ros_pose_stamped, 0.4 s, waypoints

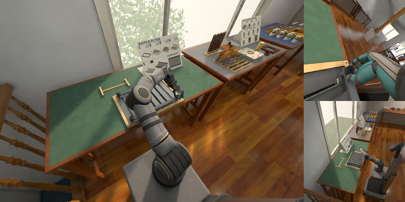R 393 -320 51, -1 0 -100, -80 -60 1, 13, tips 13 25 104, 24 55 106, 3 47 102. Base. Camera 7 120 651, 56 -33 -76, -51 -86 0
pose: {position: {x: 0.3928, y: -0.3199, z: 0.0509}, orientation: {x: 0.893, y: -0.449, z: -0.003, w: 0.002}}
gripper: {position: 0.0134}
thumb: {thumb_x: 0.0127, thumb_y: 0.0251, thumb_z: 0.1037}
index: {index_x: 0.0237, index_y: 0.0553, index_z: 0.1056}
middle: {middle_x: 0.0034, middle_y: 0.0469, middle_z: 0.1024}
base: {forward: 0.0000, left: 0.0000, turn_left: 0.000}

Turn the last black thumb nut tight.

pose: {position: {x: 0.3967, y: -0.3244, z: 0.0510}, orientation: {x: 0.927, y: -0.376, z: -0.003, w: 0.001}}
gripper: {position: 0.0158}
thumb: {thumb_x: 0.0124, thumb_y: 0.0236, thumb_z: 0.1038}
index: {index_x: 0.0240, index_y: 0.0573, index_z: 0.1056}
middle: {middle_x: 0.0036, middle_y: 0.0487, middle_z: 0.1025}
base: {forward: 0.0001, left: -0.0001, turn_left: 0.000}
